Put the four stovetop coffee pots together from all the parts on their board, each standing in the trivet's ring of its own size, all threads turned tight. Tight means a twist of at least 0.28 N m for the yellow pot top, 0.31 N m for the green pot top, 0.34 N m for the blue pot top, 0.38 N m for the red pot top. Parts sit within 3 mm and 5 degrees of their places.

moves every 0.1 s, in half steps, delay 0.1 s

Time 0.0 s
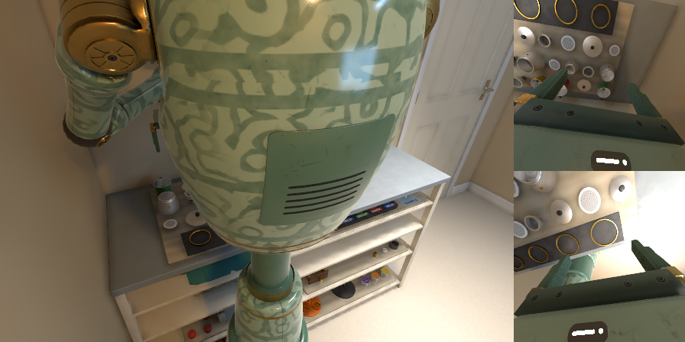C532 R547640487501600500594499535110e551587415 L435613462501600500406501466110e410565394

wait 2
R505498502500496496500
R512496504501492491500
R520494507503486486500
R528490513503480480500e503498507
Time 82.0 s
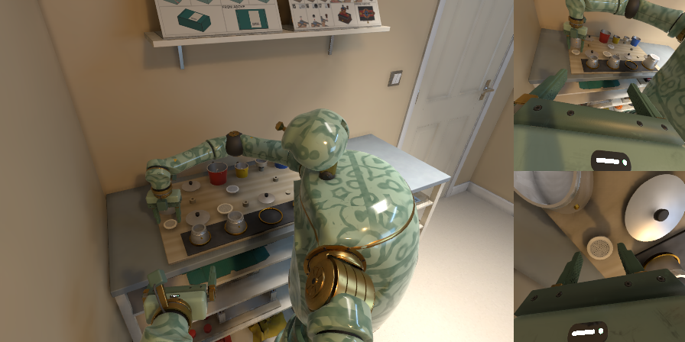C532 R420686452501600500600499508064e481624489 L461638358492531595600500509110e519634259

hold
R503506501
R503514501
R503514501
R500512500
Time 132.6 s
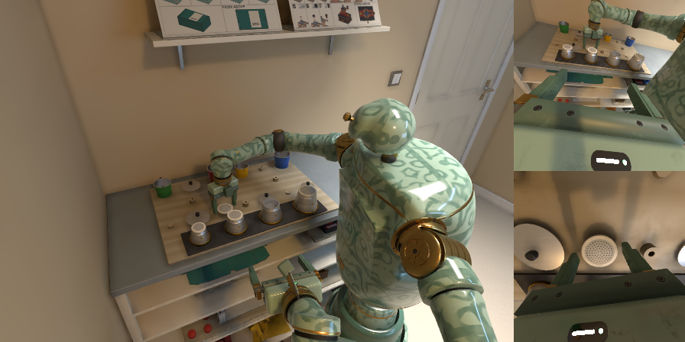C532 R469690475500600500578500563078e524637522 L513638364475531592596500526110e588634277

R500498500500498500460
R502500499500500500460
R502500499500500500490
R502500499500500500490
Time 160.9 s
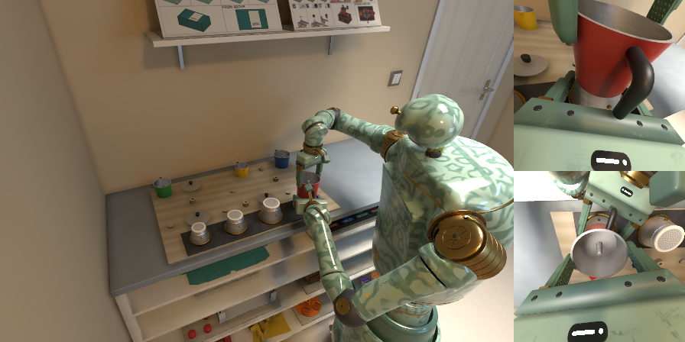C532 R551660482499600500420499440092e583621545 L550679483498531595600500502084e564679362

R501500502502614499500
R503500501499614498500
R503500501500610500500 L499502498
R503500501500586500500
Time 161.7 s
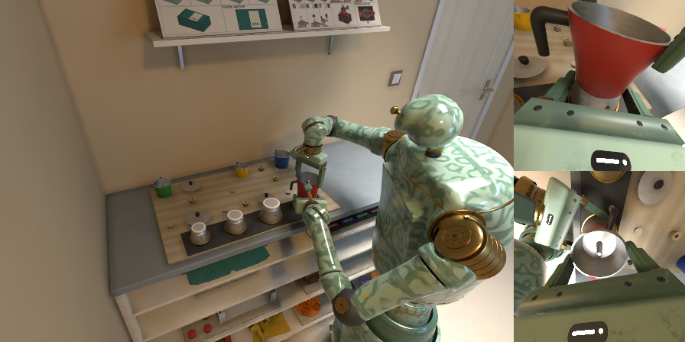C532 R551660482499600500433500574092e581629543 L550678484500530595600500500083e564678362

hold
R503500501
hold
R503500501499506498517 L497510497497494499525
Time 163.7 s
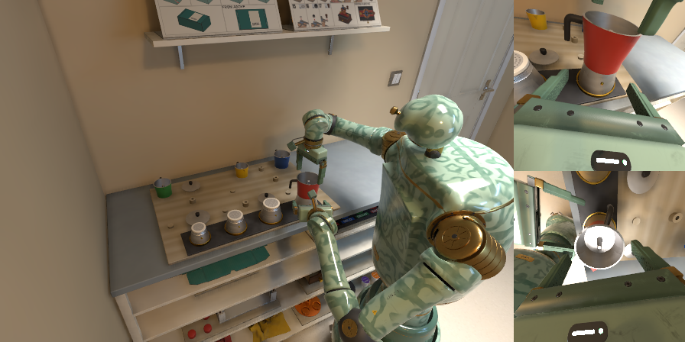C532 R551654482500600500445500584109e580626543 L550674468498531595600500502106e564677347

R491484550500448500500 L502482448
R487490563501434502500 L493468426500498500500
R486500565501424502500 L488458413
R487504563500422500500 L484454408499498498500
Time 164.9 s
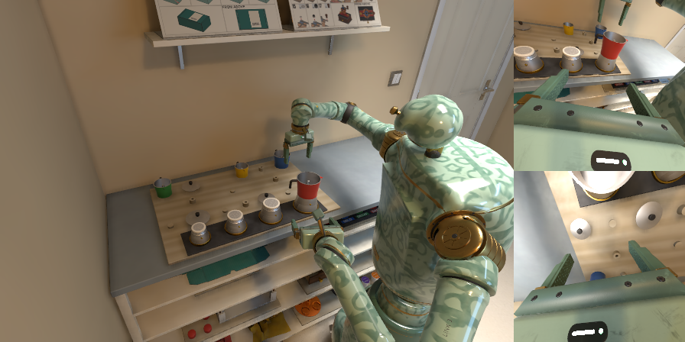C532 R543655516500600500415500447101e602618555 L543652415493531595600500507106e577653300

R492510546501422502500 L480456403502498499500
R491510544501420502500 L480458403502498499500
R490510542502420499497 L482462415
R489510545502422499500 L487468432500498500500
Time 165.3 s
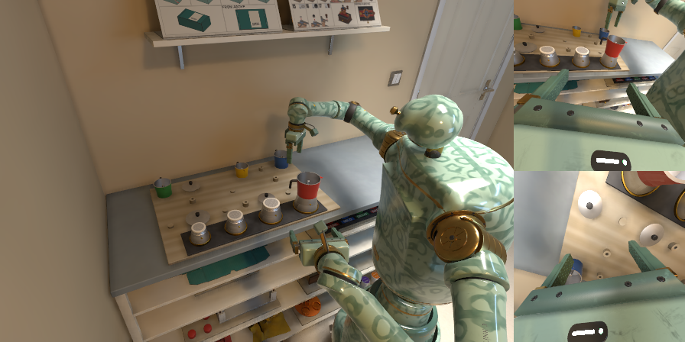C532 R541658525500600500460499408101e605617556 L539643394491531595600500509106e591641289

R490512547501422502500 L491478454
R492512546501420502500
R492512546500420500500 L500496496
R490514547500422500500
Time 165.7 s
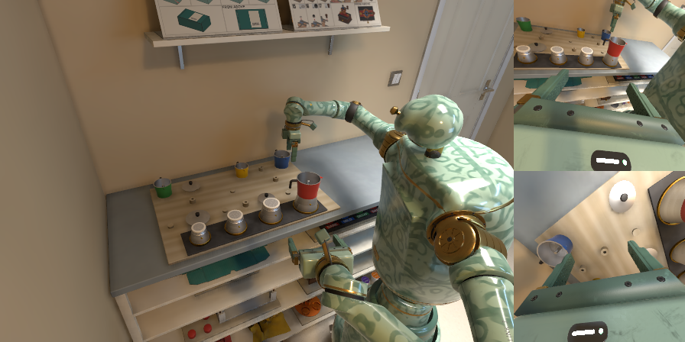C532 R539660535500600500518500402098e607617556 L538638384491531595600500510106e597633285

R490514547501422502500
R491514549501420502500
R490516551501420502500
R488518554500420500500 L500500500
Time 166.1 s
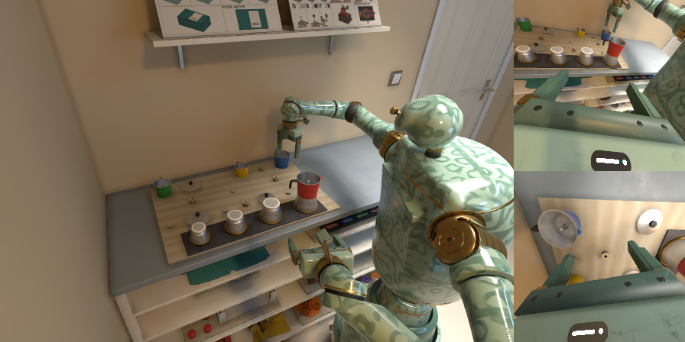C532 R537664546500600500570500428098e608618556 L538638384491531595600500510106e597633285

R488522558500422500500
R486526563501422502500e490494497
R487528561503428501500
R490526553503442501500
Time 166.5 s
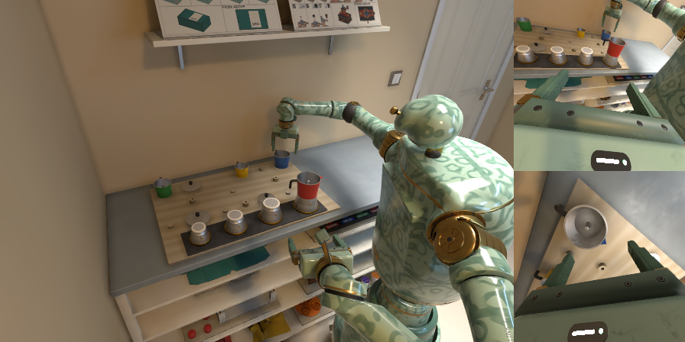C532 R534669558500600499598500480098e606617556 L537638384491531595600500510106e597633285

R495522536500462500500
R496510517501482502500
hold
hold
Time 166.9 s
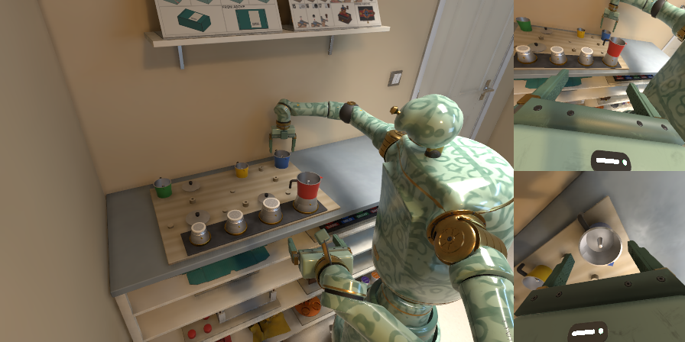C532 R532673566500600500599500510098e603618555 L537638384491531595600500510106e597633285

R504510499
R506522498501502497500
R504524499
R502518499500500500500
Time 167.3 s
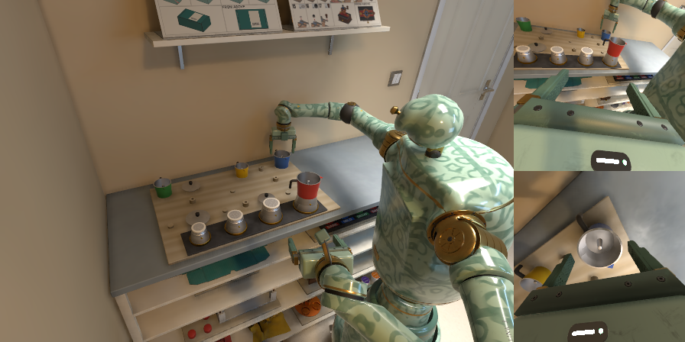C532 R532676566500600500600500510098e604618555 L537638384491531595600500510106e597633285

R502514499
R502510499
R500506500
hold
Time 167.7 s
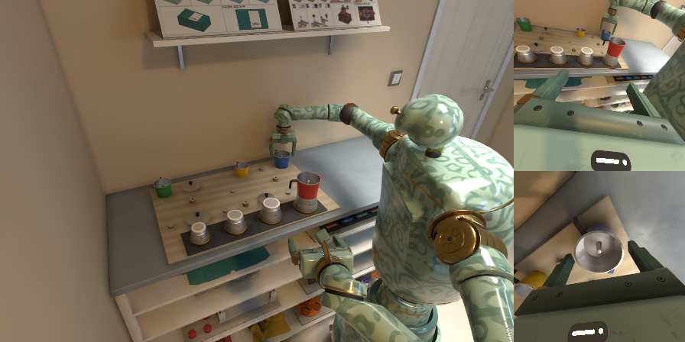C532 R532679566500600500600500510098e604619555 L537638384491531595600500510106e597633285

hold
R502498499500500500460
R500498500500500500460
R500500500500500500460
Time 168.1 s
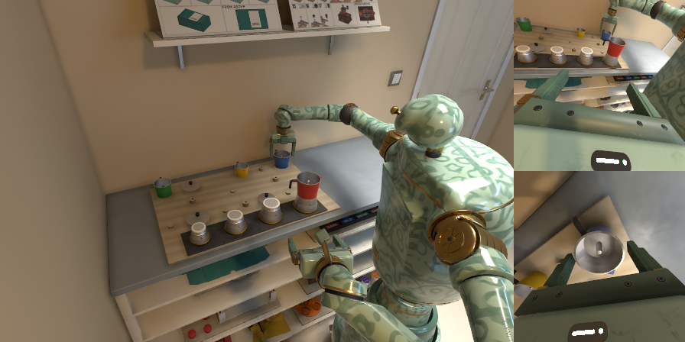C532 R532680566500600500600500510082e604620555 L537638384491531595600500510106e597633285

R500500500500500500490
R502500499500500500490
R502500499500500500490
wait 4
R499478492500494500500 L495512521
R497456480500488500500 L489524543
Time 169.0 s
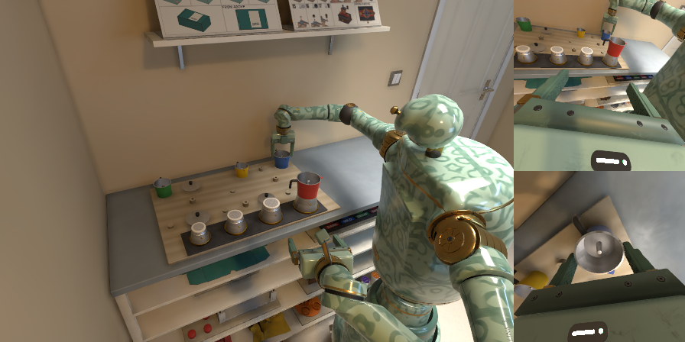C532 R532680566500600500600500510082e603620555 L537638384491531595600500510106e597633285

R489442455500480500500 L481534563500498500500
R485440433500472500500 L478542577500496500497
R483446417500464500500 L477546586500494500500
R482456408500460500500 L476548588500492500497
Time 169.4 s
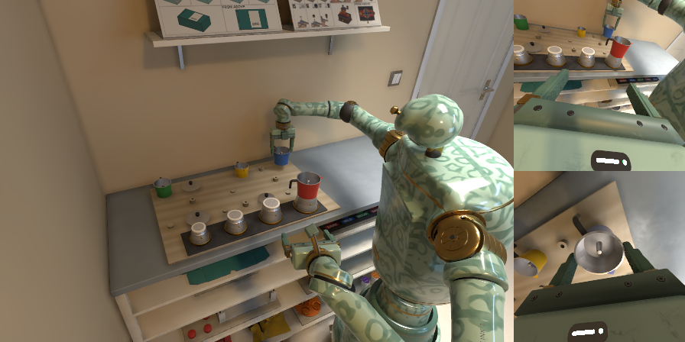C532 R530669557500600501597500524082e602616555 L533645397490531595599500511104e586645292

R480464403498456501500 L476548588501492502500
R479470401497454499500 L476548588499494503500
R479474401499452498500 L475550587498494501500
R479476401500450500500 L475550587500492500497
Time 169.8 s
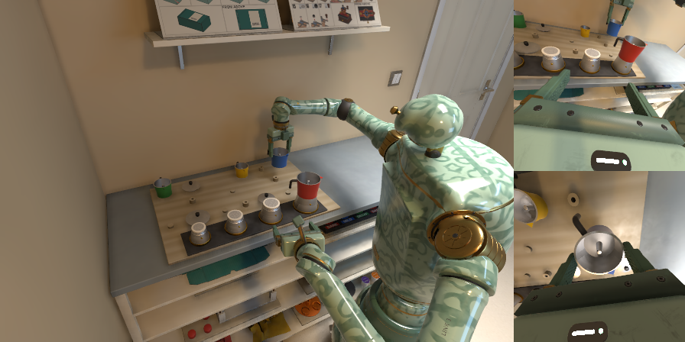C532 R526661536500600500584500554082e596613552 L527656416486530594599500515101e573656305

R479480401498450501500 L475550587500492500500
R479482401498448501500 L475548587500492500500
R479486401500448500500 L476548584
R480488398500450500500 L479548579498494501500
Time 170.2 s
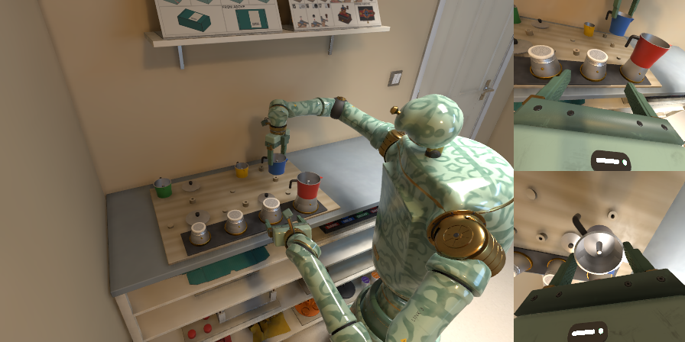C532 R522657515500600500558499582082e586609546 L521666435481530593598500520098e565665321

R480490396498452501500 L481540563
R479494399498454501500 L487530545
R479498399500456500500 L494516524
R479500399500460500500 L498506507500498500500
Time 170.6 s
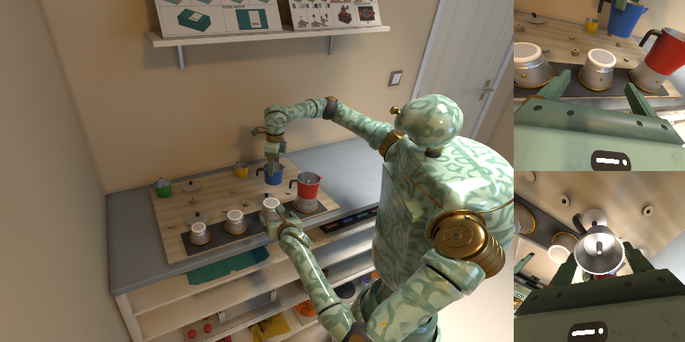C532 R517655493501600500524499597082e574606536 L517675450479531593598500522098e561670335

R482504402498466501500
R483510410498470501500 L501498497
R486516428498478501500
R490516450500486500500
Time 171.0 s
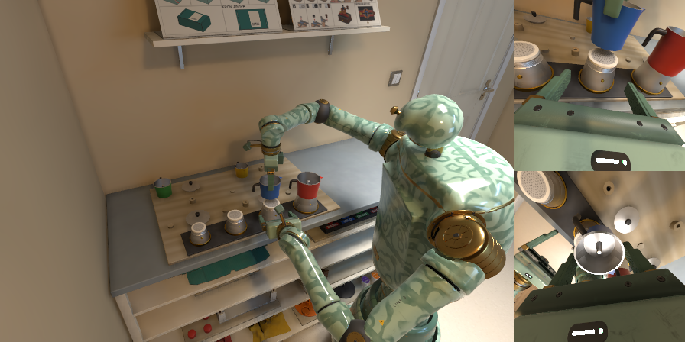C532 R513657471501600500497500600082e563605523 L517676451478531593597500523098e561671336

R494510474
hold
R503498501
hold
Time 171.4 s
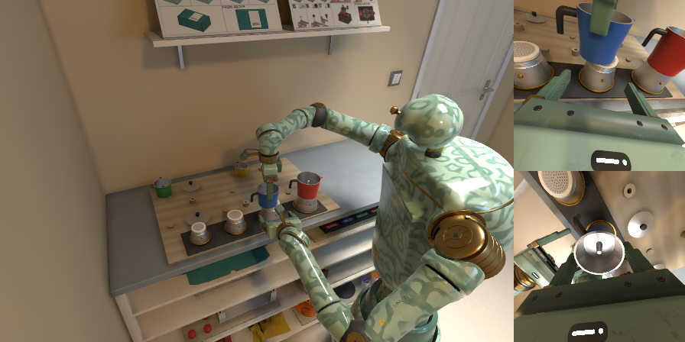C532 R511659464501600501490499600082e559606518 L517676451478531593597500523098e561671336

R504498500 L501500502
R514498503499500503500 L497504520
R524498506 L494510541
R519500506 L492514552
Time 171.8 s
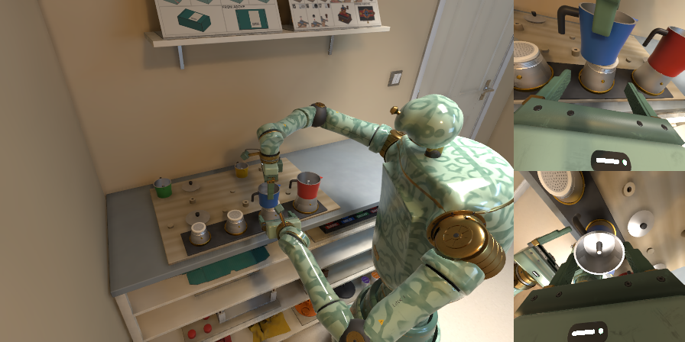C532 R513659464500600500490500600082e560606519 L516676452478531593597500523098e561671338

R507502502 L490516553
R501504497 L489514545
R499508498 L492510535
R502510499 L497506520501500502500
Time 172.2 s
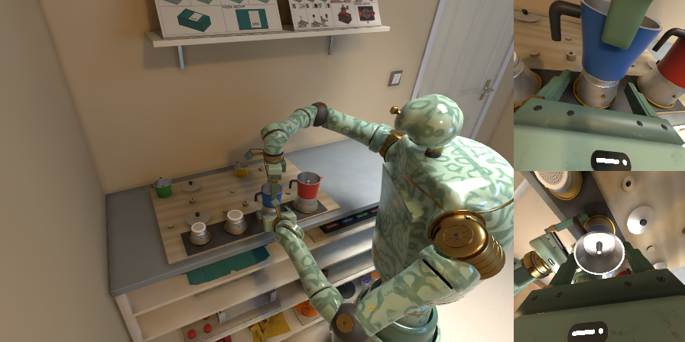C532 R515660465500600500490500600082e561607521 L514680463479531593597500523098e559672349

R503510501 L499502509
R502508499
R500504500
R500502500
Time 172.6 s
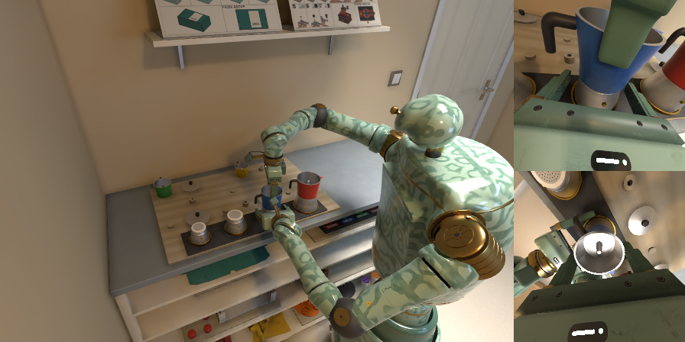C532 R515663465500600500490500600082e561608521 L513681466479530593597500522098e559672352

hold
hold
L500500500500500500462
hold
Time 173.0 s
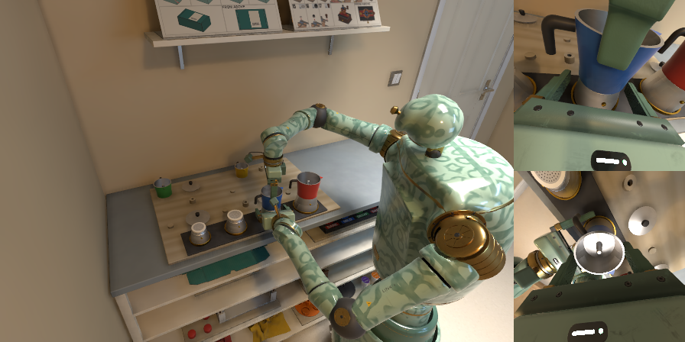C532 R515663465500600500490500600082e561608521 L513680466478530593597500523098e559672352

hold
hold
R503502501500526500500
R503502501500570500500
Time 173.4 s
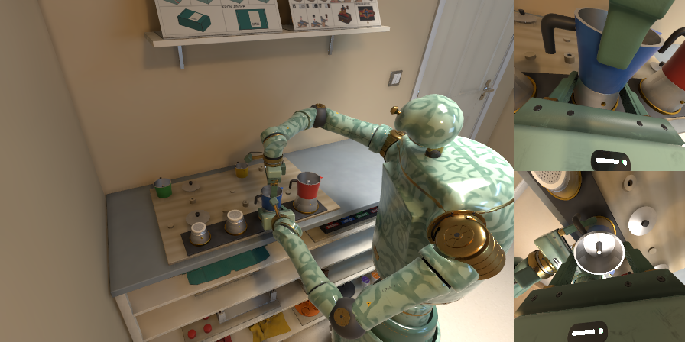C532 R515663465500600500492500600082e561608521 L513681466479530593597500522075e559672352

R503502501500602500500
R503502501500612500500
R503502501500614500500
R502502499500614500500e500528504
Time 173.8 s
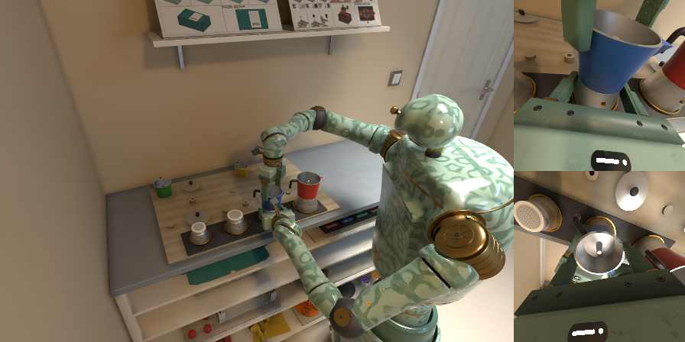C532 R515663465500600500561500579082e561611521 L513681466479530593597500522075e559672352

R502502499500614500500 Le495496498
R502502499500614500500
R502502499498614501500
R502502499498614501500
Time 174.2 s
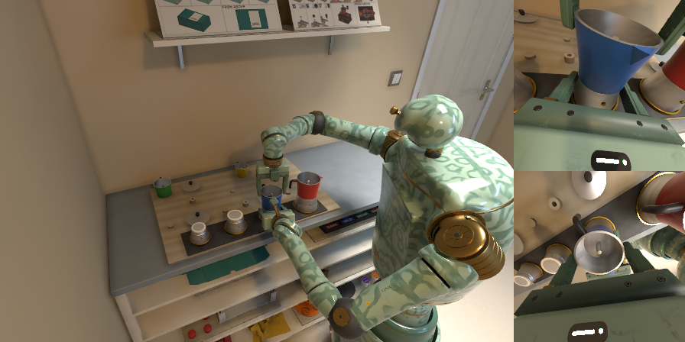C532 R515663465500600500600500506082e560615521 L513681466479530593597500522075e558672351

R502502499500614500500
R502502499500612500500e496530495
R502502499500614500500
R502502499500614500500
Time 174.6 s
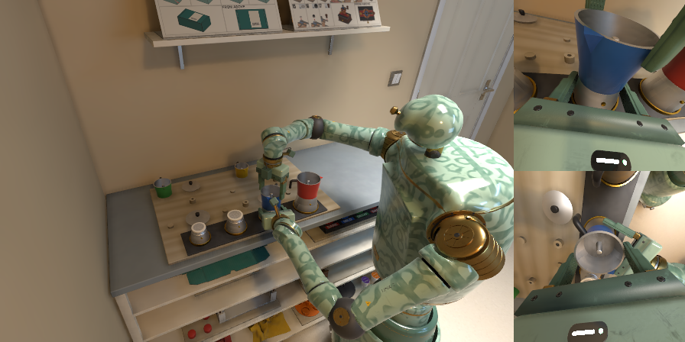C532 R515663465500600500570500429082e559620521 L513681466479530593597500522075e558672351

R502502499500612500500
R502502499500612500500e499514498
R502502499500612500500e500504500
R502502499499612498500e500500500
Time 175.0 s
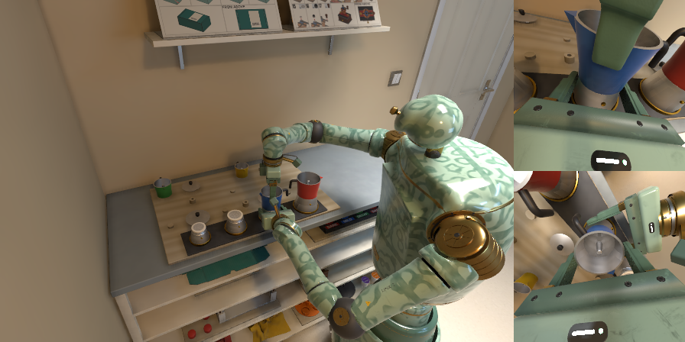C532 R515663465499600500493500400082e559625520 L513681466479531593597500522075e558672351

R502502499499614498500
R502502499500612500500e500504500
R502502499500612500500e501496502
R502502499499612498500e500496500
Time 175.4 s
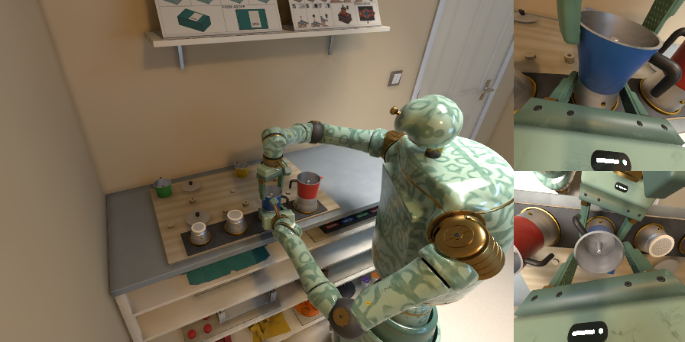C532 R515663465499600500421499439082e559625520 L513681466479530593597500522075e558672351

R502502499499612498500
R502502499499612498500e500504500
R502502499499612498500e501494502
R503502501499612498500
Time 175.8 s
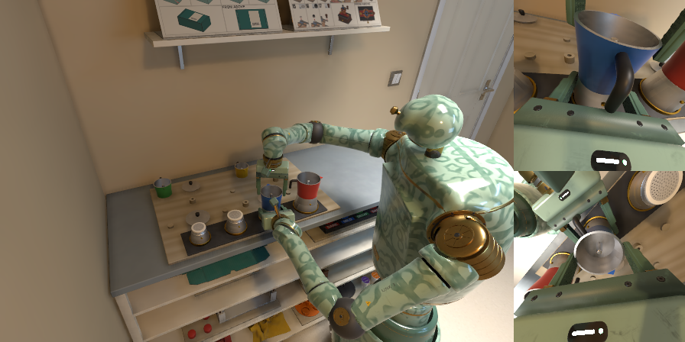C532 R515663465499600499402499519082e559625520 L513680466479530593597500522075e558672351

R503502501499612498500
R503502501499612498500
R502502499499588498500
R502502499499544498500
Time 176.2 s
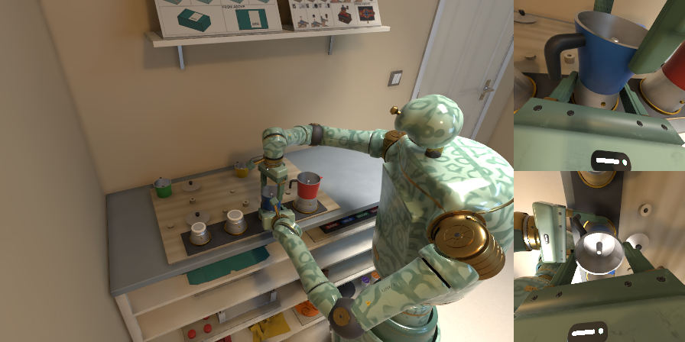C532 R515663465499600500447499585082e559628519 L513680466479530593597500522075e558672351

R502502499499510498516
hold
hold
hold
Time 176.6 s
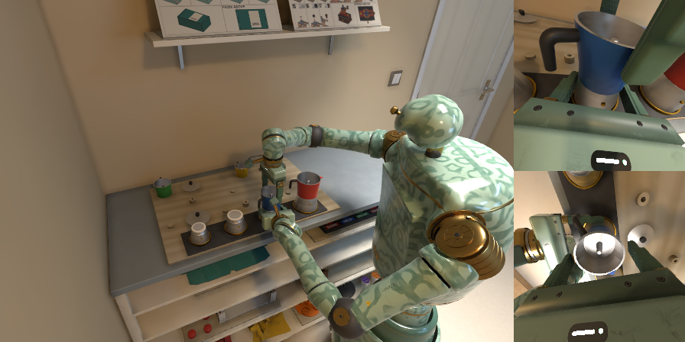C532 R515664465500600500457500590098e559629519 L513680466479530593597500522075e558672351

R503494501498476501500
R503488501498434501500
R500482500500404500500
R499480498500394500500
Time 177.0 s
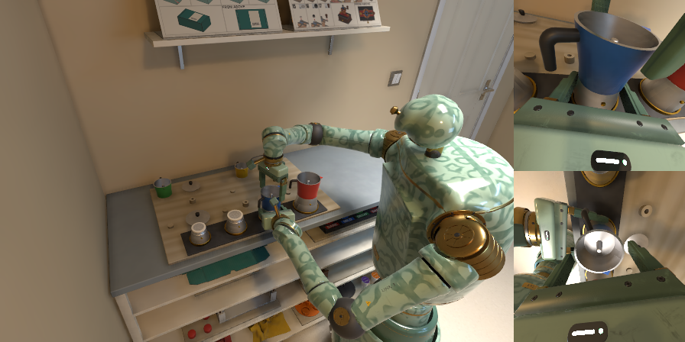C532 R515663465500600499437500578098e559627519 L513680466479530593597500522075e558672351

R502482499500392500500
R503484501501392502500
R500488500501392502500
R500494500500394500500
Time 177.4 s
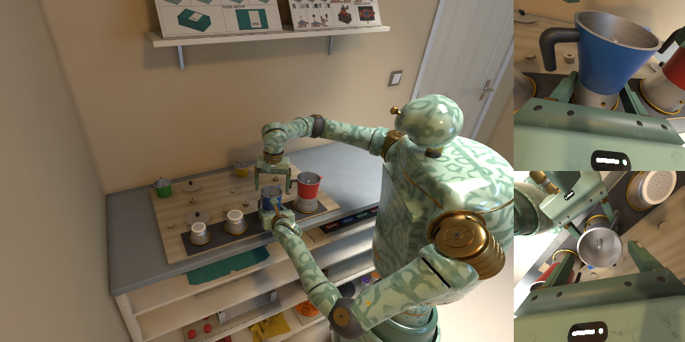C532 R515659465499600500400499498098e559619520 L513680466479530593597500522075e558672351

R500498500500394500500
R500500500500392500500
R502500499500392500500
R502498499498394501500
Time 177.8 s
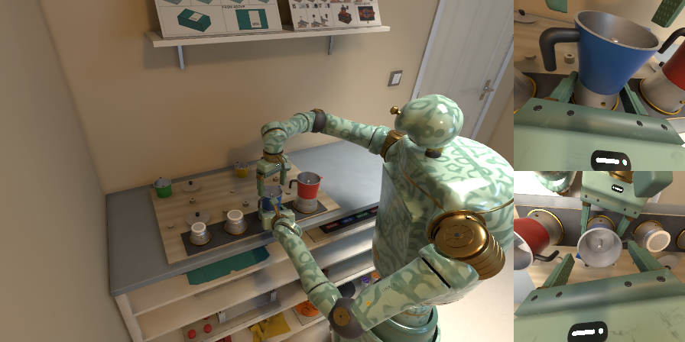C532 R515658465500600500433500426098e560613521 L513680466479530593597500522075e558672351

R500500500498394501500
R500506500501394502500
R502512499501392502500
R502514499500392500500
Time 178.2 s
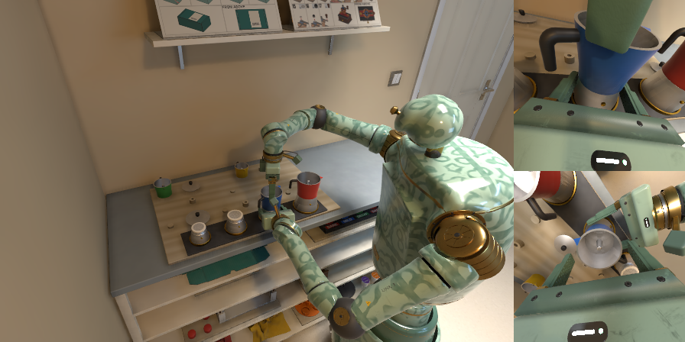C532 R515659465500600500506500400098e561609521 L513680466479530593597500522075e558672351

R501516502500392500500
R500518500500394500500
R500512500500418500500e501504502
R502506499500460500500
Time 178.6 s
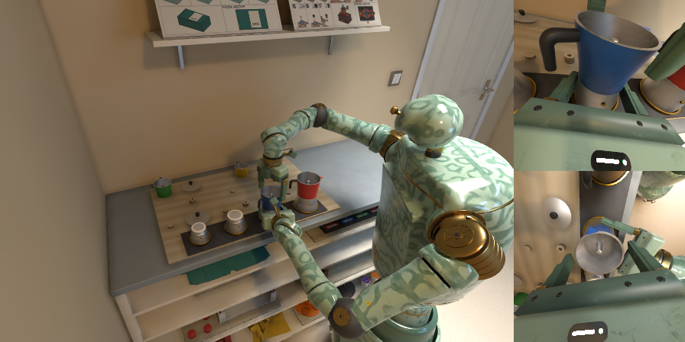C532 R515663465500600500575500434098e561608521 L513680466479530593597500522075e558672351

R502500499498490501474
hold
hold
R502500499
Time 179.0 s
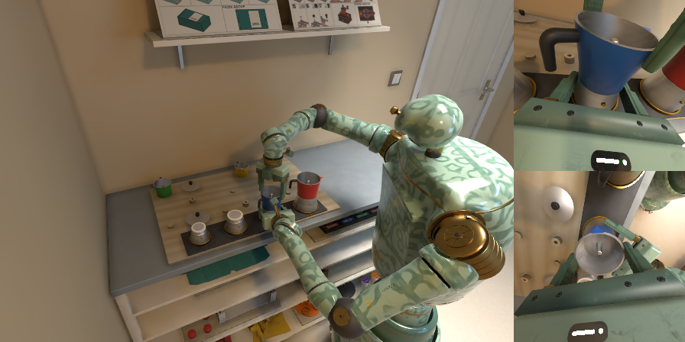C532 R515663465499600499582500442081e561609521 L513680466479530593597500522075e558672351

R502500499502524499500
R502500499502568499500
R502500499500598500500
R502500499500606500500
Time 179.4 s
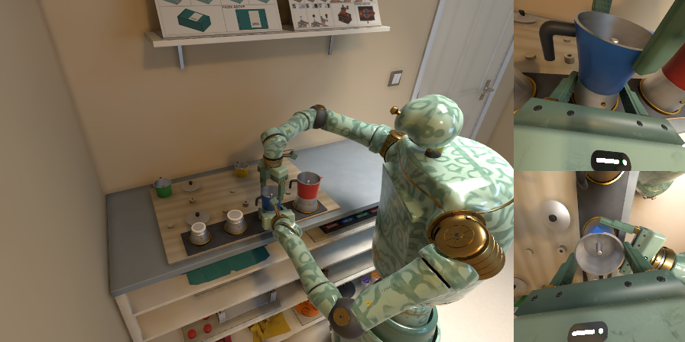C532 R515663465500600500566500425081e561609521 L513680466479530593597500522075e558672351

R500500500500606500500
R500500500500608500500
R500500500500608500500
R500500500500606500500
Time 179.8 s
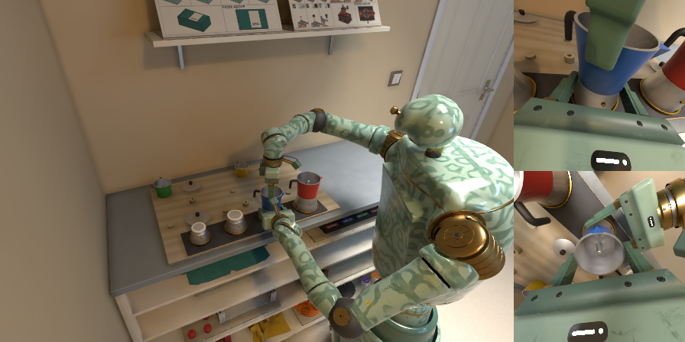C532 R515664465499600499481499402081e560613521 L513680466479530593597500522075e558672351

R500500500499608498500
R502500499499608498500
R503500501502608499500
R503500501502608499500
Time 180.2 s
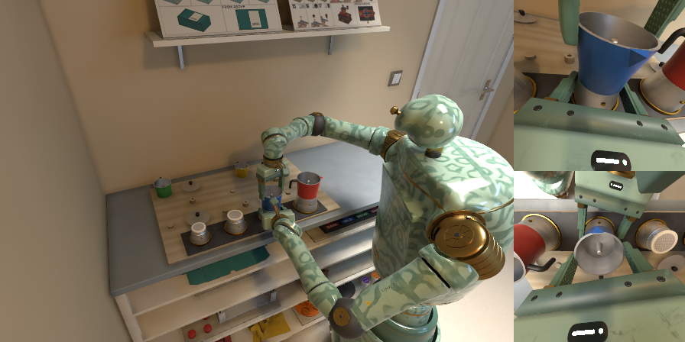C532 R515664465499600499422499437081e560617521 L513680466479530593597500522075e558672351

R503500501499606498500e496528495
R503500501499606498500
R503500501499608498500
R503500501499608498500
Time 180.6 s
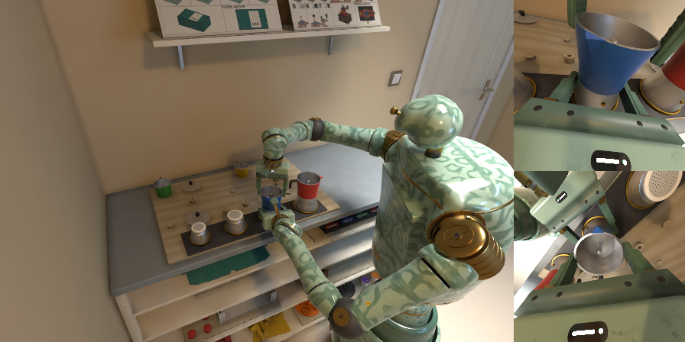C532 R515664465499600500403499523081e559623521 L513680466479530593597500522075e558672351

R502500499499608498500
R502500499499606498500
R502500499497582499500
R503500501497540499500
